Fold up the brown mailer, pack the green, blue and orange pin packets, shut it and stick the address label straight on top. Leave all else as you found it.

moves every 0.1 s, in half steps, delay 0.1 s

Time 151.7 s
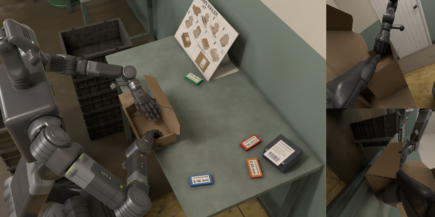C549 R493849494568570522462507592010t514538625i521565624m504561624r488564621l473566609e475785389 L471854540511591460445539574027t554395574i527356596m504350606r483356598l460377585e383799577

Lm500496495
R504502502500500500500 Lt501501500
hold
Lt499500500
Rt502516494 Lm500501500
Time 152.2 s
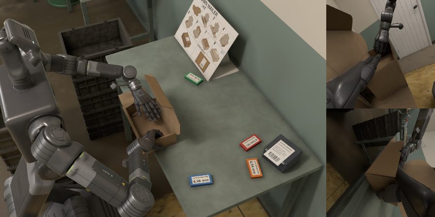C549 R493849493566573518464509593007t514542625i521565624m504562624r488564621l473566609e477783390 L472854540511591460445539574028t556396574i527356596m504350606r483356598l460377585e383799577

Lt501500500m500497496
hold
R494518504508494493500 Lt499500500
R490530502510492489500t500517493 Lt499500500
R489534499507492490500t501519493
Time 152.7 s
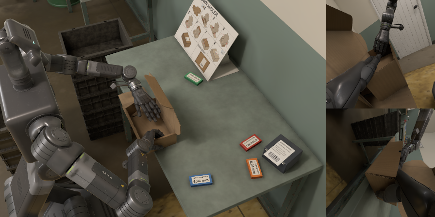C549 R493848493568570521463507593008t516541625i521565624m504562624r488564621l473566609e476784389 L472854540511591460445539574028t556396574i527356596m504350606r483356598l460377585e383799577

R492534498504494491500 Lt501500500
hold
Rt503521492 Lm500501500
Lt499500500m500497496
R495532497
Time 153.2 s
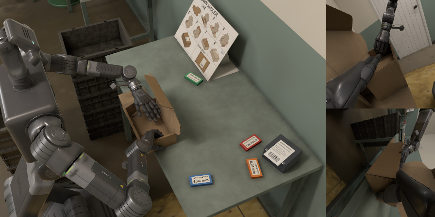C549 R493849494568570522462507592010t514539626i521565624m504561624r488564621l473566609e476784389 L471854540511591460445539574028t556396574i527356596m504350607r483356598l460377585e383799577

R504502502500500500500
hold
Lt502500500
Rt502516494 Lt501500500
hold
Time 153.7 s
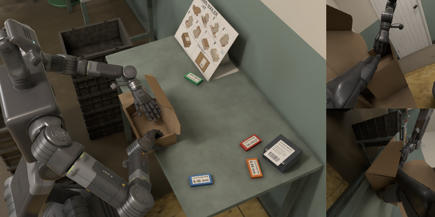C549 R493849493567572520464509593007t515542625i521565624m504563624r488564621l473566609e477783390 L472854540511591460445539574028t556396574i527356596m504350606r483356598l460377585e383800577

R497506507t501516494 Lt499500500
R494520504509494491500t500516494
R490532502510492487500
R489534499t501519493
R493534497504494491500
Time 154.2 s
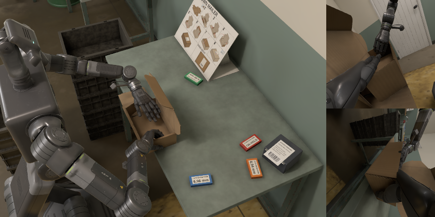C549 R493848494568569523463506593009t515539626i521565624m504561624r488564621l473566609e475785389 L471854540511591460445539574028t556396574i527356596m504350606r483356598l460377585e383799577

hold
Lt499500500
hold
Lt500500501
R504502502500500500500 Lt500499500
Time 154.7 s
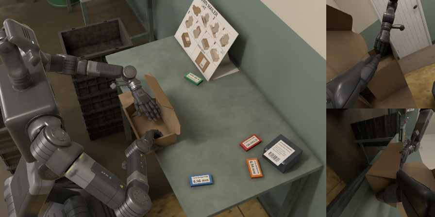C549 R492849494568570522462507592010t513538626i521565624m504561624r488564621l473566609e475785389 L471854540511591460445539574028t555396574i527356596m504350606r483356598l460377585e383799577

Lt501500500
hold
Rt502517494
hold
hold
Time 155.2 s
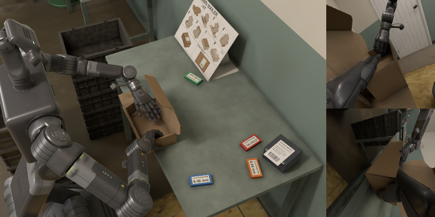C549 R493849493567572519464509593007t515542625i521565624m504562624r488564621l473566609e476784389 L472854540511591460445539574028t556396574i527356596m504350606r483356598l460377585e383800577

R496518505508492493500
R493530501510490487500t500517493
R492534498510492489500t502519492
hold
R499532497
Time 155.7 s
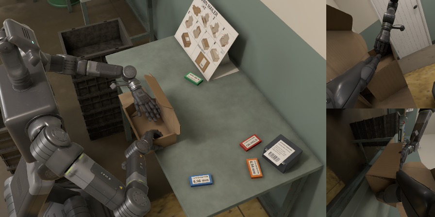C549 R492849494568570523462506592010t513538626i521565624m504561624r488564621l473566609e475785389 L471854540511591460445539574028t556396574i527356596m504350606r483356598l460377585e383799577

hold
hold
R504502502500500500500
hold
Rt504519493
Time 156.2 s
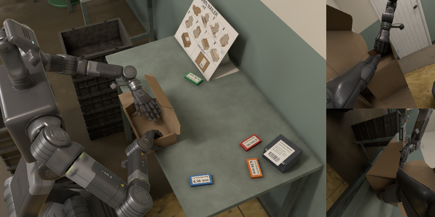C549 R492849493565574518464509593007t514542625i521565624m504562624r488564621l473566609e477783390 L472854540511591460445539574028t556396574i527356596m504350606r483356598l460377585e383799577

Rt502517494
hold
Rt501517494
R496514505505494494500
R495528502508490488500t500517493
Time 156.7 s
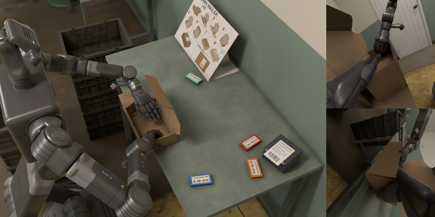C549 R493849493567572520464507593007t515542625i521565624m504562624r488564621l473566609e476784389 L472854540511591460445539574028t556396574i527356596m504350606r483356598l460377585e383799577

R494532499509490486500t502518493
hold
R499532497t502521492
hold
hold
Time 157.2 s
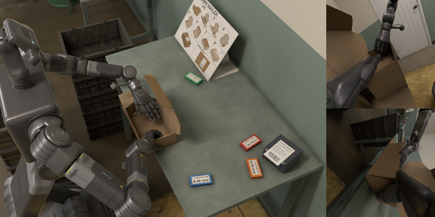C549 R492849494567571523462507592010t514539626i521565624m504561624r488564621l473566609e475785389 L471854540511591460445539574028t556396574i527356596m504350606r483356598l460377585e383799577

hold
R504502502500500500500
hold
hold
Rt502516494
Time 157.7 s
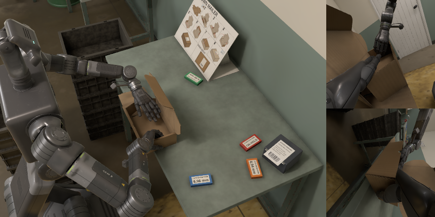C549 R493849493566573519463508593007t514542625i521565624m504562624r488564621l473566609e477783390 L472854540511591460445539574028t556396574i527356596m504350606r483356598l460377585e383799577

hold
hold
R496516505508494493500t500517494
R495530502510492487500
R494534499508492488500t501519493
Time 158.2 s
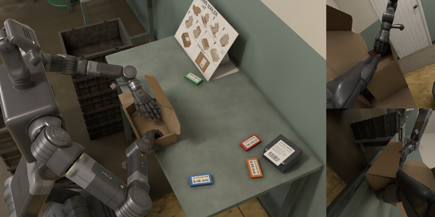C549 R493848493568570522463506593008t516540625i521565624m504562624r488564621l473566609e476784389 L472854540511591460445539574028t556396574i527356596m504350606r483356598l460377585e383799577

hold
hold
hold
hold
hold
R504502502500500500500
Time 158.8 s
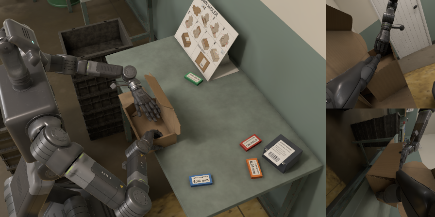C549 R492849493567571523462507592009t514539626i521565624m504561624r488564621l473566609e476784389 L471854540511591460445539574028t556396574i527356596m504350606r483356598l460377585e383799577

hold
Rt504518493
hold
Rt502516494
R497508505t501516494
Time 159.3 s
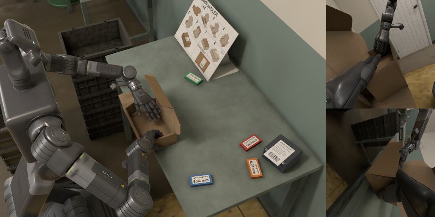C549 R493849493566572520463508593007t515542625i521565624m504563624r488564621l473566609e476784389 L472854540511591460445539574028t556396574i527356596m504350606r483356598l460377585e383800577

R496520505507494490500
R495532502510492487500t500516493
R494534499508492488500t501518493
hold
hold
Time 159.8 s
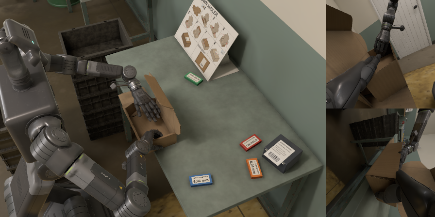C549 R492849494567570523462506592010t514539626i521565624m504561624r488564621l473566609e475785389 L471854540511591460445539574028t556396574i527356596m504350606r483356598l460377585e383799577

hold
hold
hold
R504502502500500500500
hold
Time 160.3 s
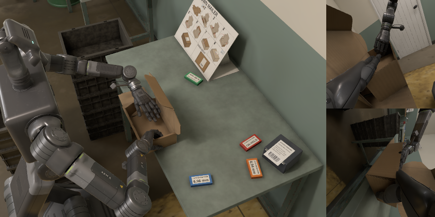C549 R492849493567571522462507592009t514539625i521565624m504561624r488564621l473566609e476784389 L471854540511591460445539574028t556396574i527356596m504350606r483356598l460377585e383799577

hold
Rt502516494
hold
hold
R496518505506494492500
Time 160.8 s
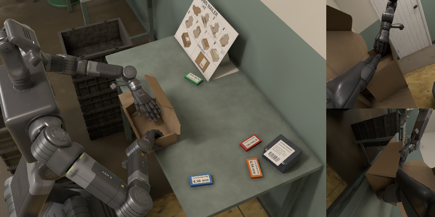C549 R493849493567572520463508593007t515542625i521565624m504562624r488564621l473566609e476784389 L472854540511591460445539574028t556396574i527356596m504350606r483356598l460377585e383799577

R495530502509492486500t500517494
R494534499508492488500t501518493
hold
hold
hold
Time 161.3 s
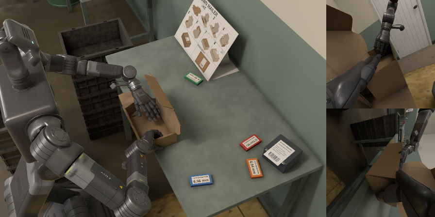C549 R492849494567571523462506592009t514539626i521565624m504561624r488564621l473566609e475785389 L471854540511591460445539574028t556396574i527356596m504350606r483356598l460377585e383799577

hold
hold
R504502502500500500500
hold
hold
Rt502516494
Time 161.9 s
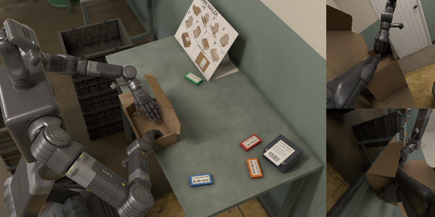C549 R493849493565574519463509593007t514542625i521565624m504563624r488564621l473566609e477783390 L472854540511591460445539574028t556396574i527356596m504350606r483356598l460377585e383799577

hold
Rt501516494m500498499
R496514505506494492500
R495528502510492487500t500516494
R493534501508492488500t501518493m500499500
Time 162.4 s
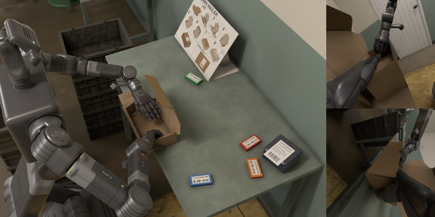C549 R493848493567571521463507593007t516541625i521565624m504562624r488564621l473566609e476784389 L472854540511591460445539574028t556396574i527356596m504350606r483356598l460377585e383799577

hold
hold
hold
hold
hold
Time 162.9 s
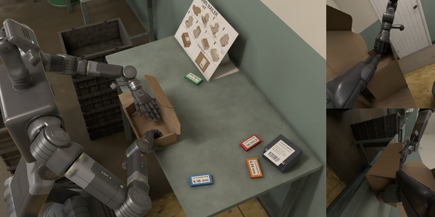C549 R492849493567571523462507592009t514539626i521565624m504561624r488564621l473566609e476784389 L471854540511591460445539574028t556396574i527356596m504350606r483356598l460377585e383799577

hold
R504502502500500500500
hold
hold
Rt502516494m500498499
hold
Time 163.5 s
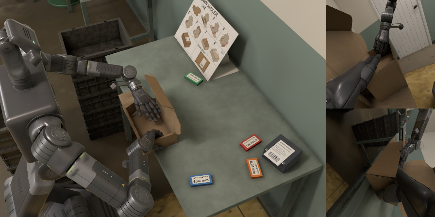C549 R493849493565573520463508593007t515542625i521565624m504563624r488564621l473566609e477783389 L472854540511591460445539574028t556396574i527356596m504350606r483356598l460377585e383800577

Rt501516494
R497510505505496494500t500516494
R494524504508494488500
R493532501509492486500
R494534499508494488500t501518493m500500501
